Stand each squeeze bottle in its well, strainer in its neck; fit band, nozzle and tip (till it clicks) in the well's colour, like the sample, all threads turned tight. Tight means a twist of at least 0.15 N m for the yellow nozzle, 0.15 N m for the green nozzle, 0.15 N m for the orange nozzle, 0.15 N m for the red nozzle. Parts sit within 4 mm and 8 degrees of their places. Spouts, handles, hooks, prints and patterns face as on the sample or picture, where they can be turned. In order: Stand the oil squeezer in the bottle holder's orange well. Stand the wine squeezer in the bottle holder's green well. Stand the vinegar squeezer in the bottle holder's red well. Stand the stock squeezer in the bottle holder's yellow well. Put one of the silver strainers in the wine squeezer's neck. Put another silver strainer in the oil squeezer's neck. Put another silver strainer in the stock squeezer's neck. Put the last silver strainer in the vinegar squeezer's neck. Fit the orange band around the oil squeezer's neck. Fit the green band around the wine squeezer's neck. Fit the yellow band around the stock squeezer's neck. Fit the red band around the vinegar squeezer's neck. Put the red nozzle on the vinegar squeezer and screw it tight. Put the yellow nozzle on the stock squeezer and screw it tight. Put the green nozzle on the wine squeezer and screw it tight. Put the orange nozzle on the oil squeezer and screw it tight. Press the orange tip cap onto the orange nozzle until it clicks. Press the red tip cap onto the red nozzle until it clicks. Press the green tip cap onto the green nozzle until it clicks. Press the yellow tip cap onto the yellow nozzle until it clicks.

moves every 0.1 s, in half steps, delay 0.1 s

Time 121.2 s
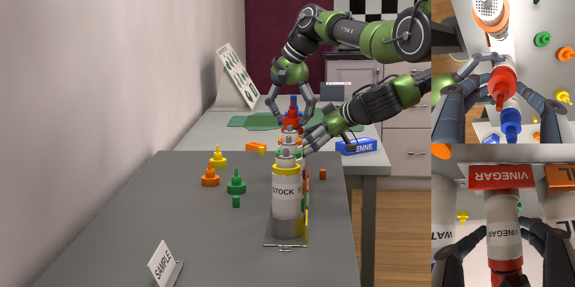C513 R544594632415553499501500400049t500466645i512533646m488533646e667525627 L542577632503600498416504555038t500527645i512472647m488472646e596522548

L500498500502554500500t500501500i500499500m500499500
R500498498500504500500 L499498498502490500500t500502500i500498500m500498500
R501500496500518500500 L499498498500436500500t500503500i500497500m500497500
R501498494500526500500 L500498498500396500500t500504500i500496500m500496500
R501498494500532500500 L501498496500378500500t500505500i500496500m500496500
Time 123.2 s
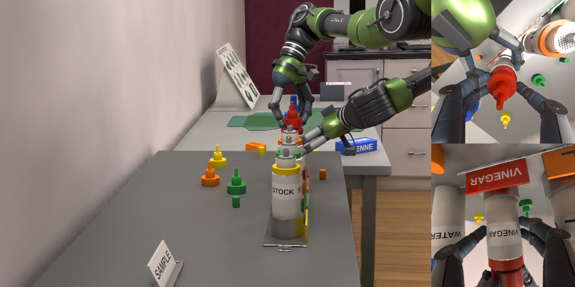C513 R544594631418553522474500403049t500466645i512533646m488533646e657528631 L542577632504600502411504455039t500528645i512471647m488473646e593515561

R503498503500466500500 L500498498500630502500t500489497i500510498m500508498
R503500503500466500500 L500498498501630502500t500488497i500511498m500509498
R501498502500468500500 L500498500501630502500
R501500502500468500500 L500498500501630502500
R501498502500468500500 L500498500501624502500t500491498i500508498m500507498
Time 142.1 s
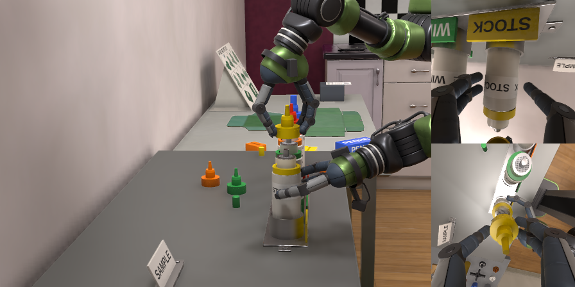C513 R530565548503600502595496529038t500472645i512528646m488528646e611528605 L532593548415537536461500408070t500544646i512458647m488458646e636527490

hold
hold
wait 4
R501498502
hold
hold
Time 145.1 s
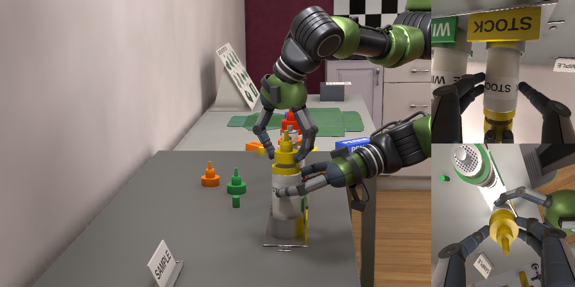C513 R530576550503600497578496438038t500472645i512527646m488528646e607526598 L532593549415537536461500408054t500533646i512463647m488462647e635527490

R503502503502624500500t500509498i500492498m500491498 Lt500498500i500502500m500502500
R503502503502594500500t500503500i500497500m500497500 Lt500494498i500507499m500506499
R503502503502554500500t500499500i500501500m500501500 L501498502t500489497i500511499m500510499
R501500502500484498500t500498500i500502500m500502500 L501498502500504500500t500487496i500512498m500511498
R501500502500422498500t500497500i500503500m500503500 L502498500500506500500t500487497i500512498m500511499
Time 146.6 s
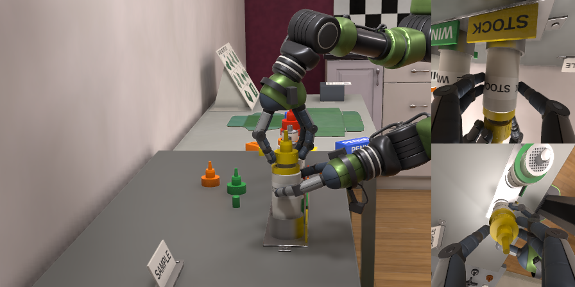C513 R530576550503600502592496540041t500471646i512529647m488529647e613529607 L531593549419537545452500412050t500531645i512464647m488464647e640526490

R503500503500542500500t500503499i500498499m500498499 L504498501500496502500
R503500503500590500500t500507498i500494499m500494499 L504498501500490502500
R503500503500628500500t500511496i500489497m500489497 L503498503500484500500
R501500504500646502500t500513496i500489498 L503498503500482500500
R501500504500654502500t500513496i500489498m500489498 L503498503500482500500
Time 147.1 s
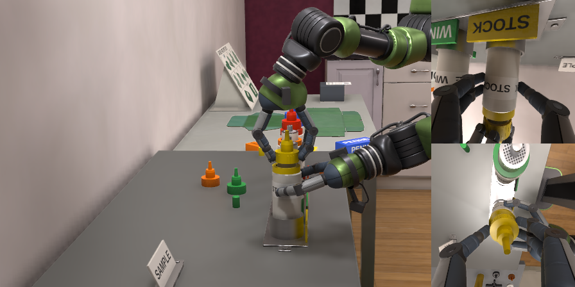C513 R530576550505600500599495487038t500473645i512528646m488528646e611528603 L531593549416537540457500410050t500531645i512464647m488463647e637527490

R501500504501656502500 L503500503500482500500
R501498502501656502500 L501500502500482500500
R503498503503650503500t500510497i500492498m500492498 L503498505500482500500
R503498503503614503500t500503499i500497499m500497499
R503498503502564500500t500499500i500501500m500501500
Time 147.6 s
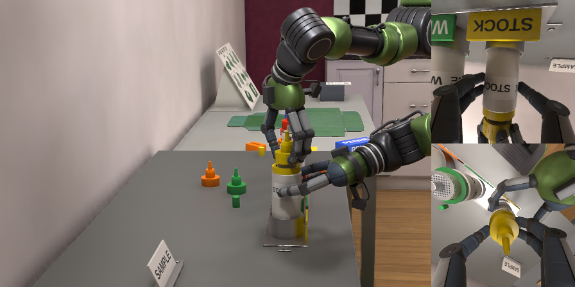C513 R530576551501600496543496410038t500472645i512528646m488528646e601523594 L532593549412537530468500405050t500531645i512464647m488464647e632528491

R501498502500488500500t500498500i500502500m500502500 L502498500500502500500
R502498500500422500500t500497500i500503500m500503500 L502498499500510500500
R502498500500376500500t500496500i500504500m500505500 L502498499500514500500
R502498500502354500500m500504500 L502498500500518500500
R500498500500346502500t500497500 L502498500500518500500
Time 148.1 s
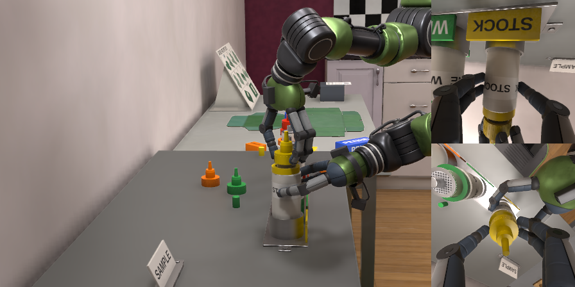C513 R530576550504600497576496435048t500468645i512532646m488532646e606525598 L531593549414537534463500407050t500531645i512464647m488464647e635528490

R498498500500344502500 L500500500500518500500
R498498500500344502500 L500500500500518500500
R500496502499352504500t500504500i500496500m500496500 L500498500500518500500
R500496500499388504500m500495500
R500496502499430504500t500504500i500495500
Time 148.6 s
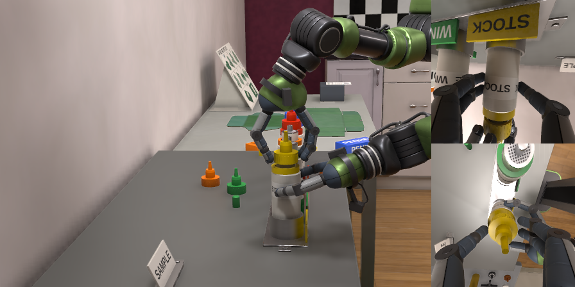C513 R530576550504600502596495528045t500469645i512531646m488531646e613529606 L531593549419538544452500412050t500531645i512464647m488464647e639526490

Rt500504500i500495500m500495500
R501498502500494502500t500504500i500499500m500495500
R503500503500542500500t500499500m500500501 L502500500500494502500
R503500503500590500500t500504499i500496499m500497499 L504500501500490502500
R503500503500628500500t500510497i500492498m500493498 L504500501500484500500
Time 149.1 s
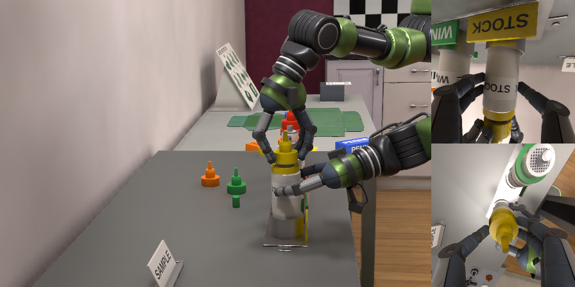C513 R530576550504600501597496525041t500470645i512529646m488528647e613529606 L531593549418537543453499412050t500531645i512464647m488464647e639527490

R501500502500648502500t500514496i500490498m500490497 L504498501500482500500
R501498502501654502500 L503498503500482500500
R501498504501656502500i500491498m500490498 L503500503500482500500
R501498504501656502500t500512497 L503500505502482500500
R501498504501650502500t500509498i500493498m500493498 L503498503500482500500
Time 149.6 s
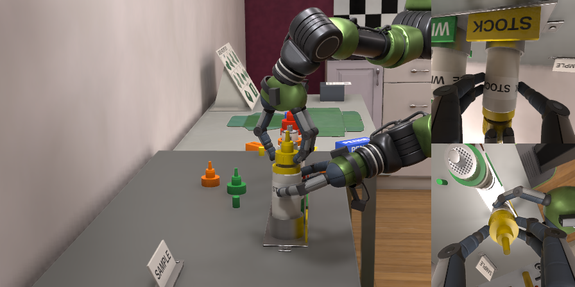C513 R530576551504600497573495431038t500472644i512527646m488527646e605525597 L531593549413537533464500407050t500531645i512464647m488463647e634528490

R501498504503614503500t500503500i500498500m500498500 L503498503
R501498504504564501500t500499500i500501500m500501500
R501498502502488500500t500498500i500502500m500502500 L502498500500502500500
R502498500500422500500t500497500i500503500m500503500 L502498500500510500500
R502498500500376500500t500496500i500503500m500503500 L502498499500514500500
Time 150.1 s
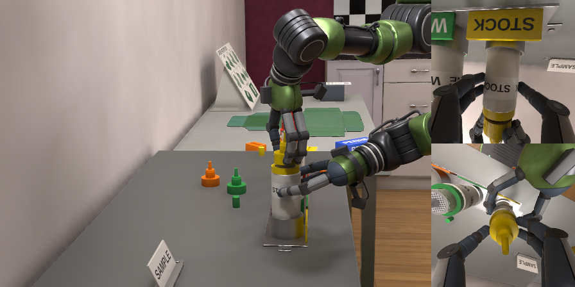C513 R530577551502600497546496411043t500470645i512530646m488529647e602523594 L531593549412537530467500406050t500531645i512464647m488463647e633528491

R502498500500354500500t500497500m500503500 L502498500500518500500m500511498
R502498500500346502500i500502500m500503500 L502498500500518500500
R500498500500344502500t500499500i500502500 L500498500500518500500
R500498500500344502500t500499500 L500498500500518500500
R498496500499352504500t500503501i500496500m500496500 L500498500500518500500
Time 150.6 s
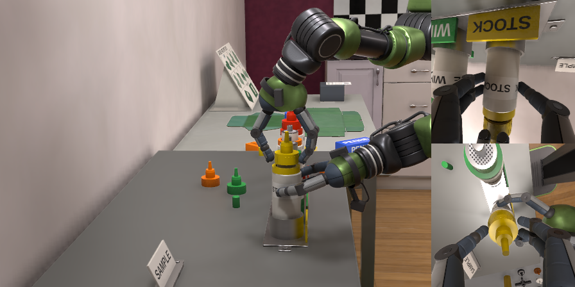C513 R530577550505600500600495492049t500467645i512533646m488533647e611528604 L531593549417537540456500410050t500531645i512464647m488464647e637527490

R498496500499388504500t500504501m500495500 L502500499
R500496500499430504500m500495500
Rt500505500i500496500m500495500
Rt500505500i500500501m500500501
Rt500503499i500498500m500498500
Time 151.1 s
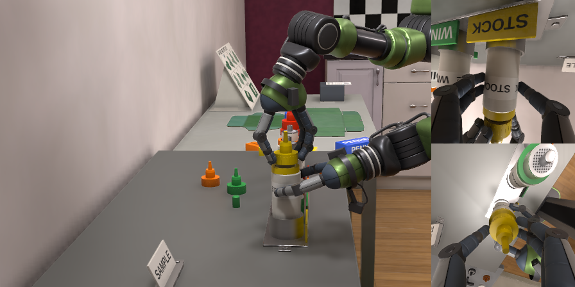C513 R530576550503600502591496541041t500471646i512530647m488529647e613529607 L531593549419537545451500413050t500531645i512464647m488464647e640526491

Rt500507498i500494499m500494499
Rt500511496i500489497m500489497
Rt500512496i500489497m500489497
R501498502500508500500t500513496i500488497m500488497
R501498502500546500500 L502498500500496500500
R501498504500590500500 L504498501500490500500
R503500505500628502500 L503498503500484500500
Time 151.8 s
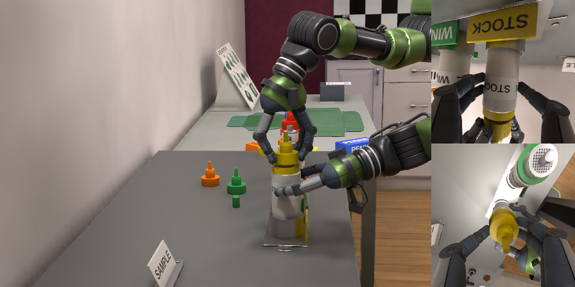C513 R530576550504600502595496531038t500473645i512528646m488527647e613529606 L531593549419537544452500412050t500531645i512464647m488463647e639527490

R501500504500646502500 L503498503502482500500
R501500502501654502500 L503500503502482500500
R501500504501656502500 L503500503502482500500
R503500505501656502500 L501498502500482500500
R503498505501650502500t500510498i500492498m500492498 L501498504500482500500
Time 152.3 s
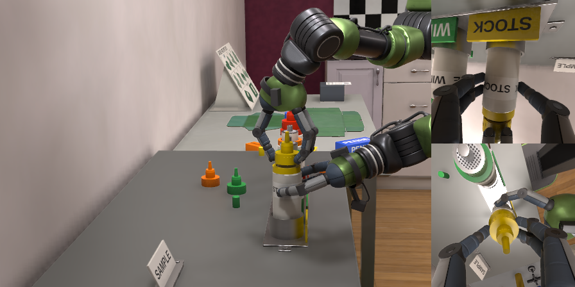C513 R530577550504600497579496439038t500473645i512528646m488527646e605525597 L532593549414537535462500407050t500531645i512464646m488463647e634528490

R503498505501614502500t500503499i500497499m500497499
R503498505502564500500t500499500i500501500m500501500
R501498502502488500500t500498500i500502500m500502500 L501498502500502500500
R501498502500422500500t500497500i500503500m500503500 L502498500500508500500
R502498500500376500500t500496500i500504500m500504500 L502498499500514500500
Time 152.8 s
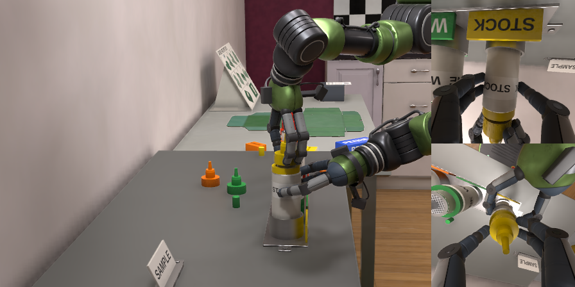C513 R530577551501600497540496408042t500470645i512530646m488529647e602523594 L531593549412537530468500405050t500531645i512464647m488463647e633528491

R501498502500354500500i500503500m500504500 L502498499500516500500
R500498500501346502500i500501500 L502498500500518500500
R500498500501344502500t500498500 L500498500500518500500
R500498500500344502500 L500498500500518500500
R500496500500352502500t500504500i500496500m500496500 L500498498500518500500
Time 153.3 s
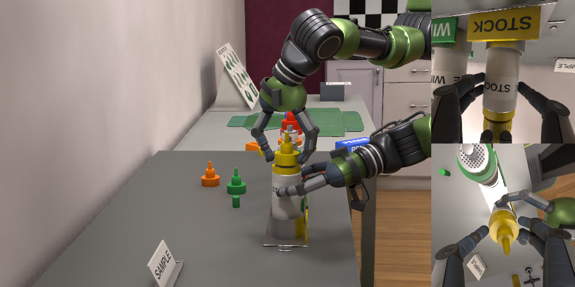C513 R530577550505600500598495481049t500467645i512533646m488533647e611528604 L531593549416537539458500409050t500531645i512464647m488464647e637527490

R498496500497388503500m500495500
R498496501499430504500i500496500m500495500
R500498502t500504500i500496500m500495500
R501498502500494502500t500504500i500496500m500499500
R503500503500542500500t500499500i500499500 L501500502500496502500
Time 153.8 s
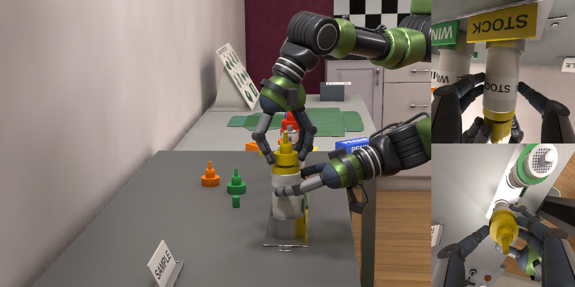C513 R529577550503600502591496541040t500471645i512529646m488528647e613529607 L531593549419538545452500412050t500531645i512464646m488464647e640526490

R503500503500590500500t500504499i500497499m500496499 L503500503500490502500
R503500503500628500500t500509498i500494499m500492498 L503498503500486500500
R501500502500648502500t500513496i500491498m500489497 L505498503500482500500
R501498502501654504500 L503498503500482500500
R501498504501656504500t500512497i500491498m500489498 L503500503500482500500
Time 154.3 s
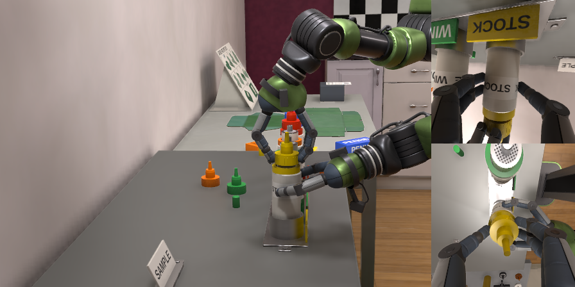C513 R530577551505600499597495477038t500472644i512527646m488528646e609527602 L531593549416537539458500409050t500531645i512464647m488464647e636527490

R501498502501656502500 L503498503500482500500
R501498504501650502500t500509498i500493498m500491498 L503498503500482500500
R501498504502614500500t500503500i500498500m500497500
R501496504502564500500t500499500i500501500m500501500 L503498503
R501498502502488500500t500498500i500502500m500502500 L504498501500502500500
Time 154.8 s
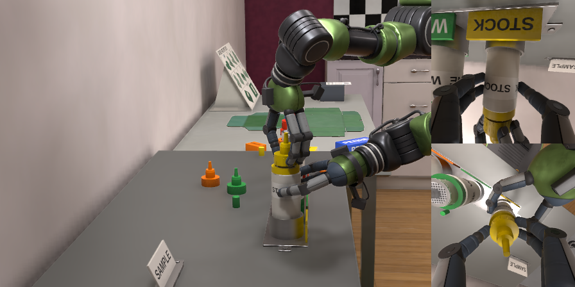C513 R530577551501600496538496407039t500472645i512528646m488528647e601522593 L531593549412537529468500405050t500531645i512464646m488464647e632528491

R502498500500422500500t500497500i500503500m500503500 L504498501500510500500
R502498500500376500500t500497500i500503500m500503500 L502498499500516500500
R502498500500354500500i500503500 L502498499500518500500t500489498m500512498
R500498500500346502500t500498500 L500498500500518500500
R500498500500344502500t500498500 L500498500500518500500
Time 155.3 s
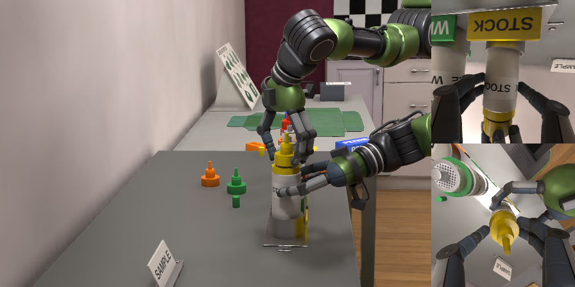C513 R530577551504600498582495443046t500468645i512532646m488532647e608526600 L531593549414537536462500408050t500531645i512464646m488464646e636527490

R500498500499344504500t500498500m500501500 L500498500500518502500
R500498500499352504500t500504501i500496501m500496500 L500500498500516502500
R498496500499388504500t500504501m500495500 L502500499500512502500
R498496500499430504500t500504500i500495500m500495500
Rt500499500i500494500m500495500
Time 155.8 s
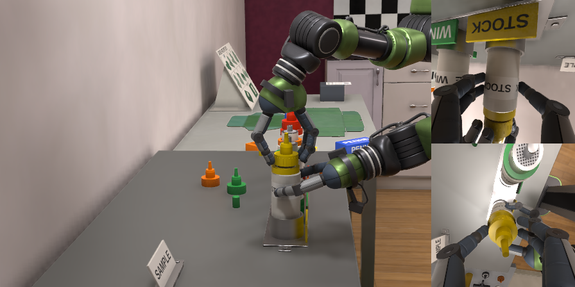C513 R530577550504600502596495528044t500469646i512530647m488530647e613529606 L531593549418537544452500412050t500532645i512464646m488464646e639527490

R501500502500494502500i500494500m500500499
R503500503500542500500t500503499i500498499m500498499 L503498503500496500500
R503500505500590500500t500509498i500495498m500495499 L503498503500490500500
R503500503500628500500t500514496i500492497m500491498 L505498503500486500500
R501498502500648502500t500514497i500491498m500489498 L503498503500482500500
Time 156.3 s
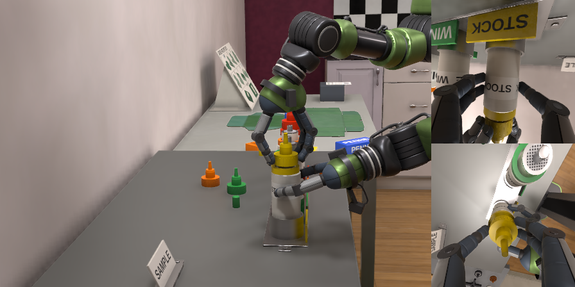C513 R530577551505600501599495516039t500471645i512526646m488528646e612528605 L531593549418537543454500411050t500532645i512465646m488464646e638527490

R500498502501654502500i500491498 L503498503500482500500
R499498504501656502500 L503498503500482500500
R501498502501656502500t500511497m500489497 L503498503500482500500
R501498504501650502500t500508498i500492498m500491498 L503498503500482500500
R503498505503614503500t500503499i500497499m500497499
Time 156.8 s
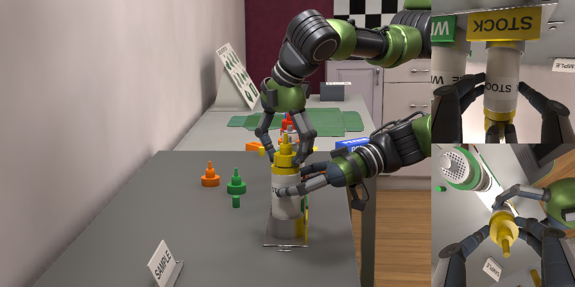C513 R530577551503600496565495424038t500472645i512526646m488528646e603524596 L531593549413537533465500406050t500532645i512465646m488464646e633528491

R501498504504564501500t500499500i500501500m500501500
R501498502502488500500t500498500i500502500m500502500 L504500501500502500500
R502498500500422500500t500497500i500503500m500503500 L504500499500510500500
R502498500500376500500t500496500i500504500m500504500 L502498499500514500500
R502498500500354500500m500503500 L502498499500516500500
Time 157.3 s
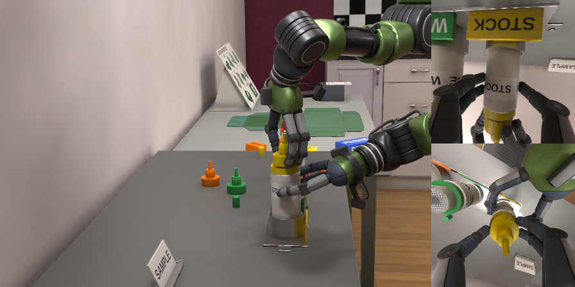C513 R530577551502600497546496411043t500470645i512530646m488531646e602523594 L531593549412537531467500406050t500532645i512465646m488464646e633528491

R500498500500346500500i500503500m500501500 L500498500500518500500
R500498500500344502500t500498500 L500498500500518500500
R500498500500344502500 L500498500500518500500
R500498500499352504500t500504500i500496500m500496500 L500498500500518500500
R498496500499388504500
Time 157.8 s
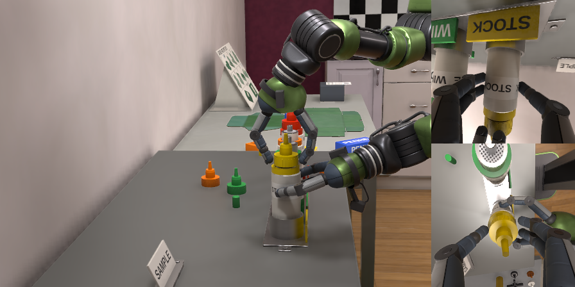C513 R530577550505600501600495502050t500466645i512533646m488533646e612528605 L531593549417538542455500411050t500532645i512465646m488464646e639527490

R498496500499430504500i500495500m500495500
Rt500498500i500495500m500495500
Ri500495500
Ri500495500m500501500
R503500503t500505500i500498500m500498500
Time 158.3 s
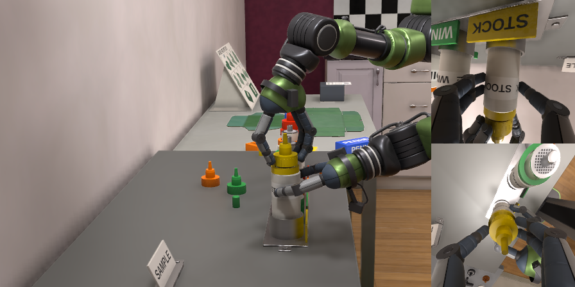C513 R529577550503600502591496541042t500468645i512527647m488528646e613529607 L531593549419538545451500413050t500532646i512465646m488465646e640526491

Rt500511498i500495498m500494498
Rt500514497i500491498m500490498
Ri500490497
Rt500512497i500489497m500490498
R501498502500524500500t500513497 L502498500500498502500t500486497
R501500502500568500500 L504498501500492502500
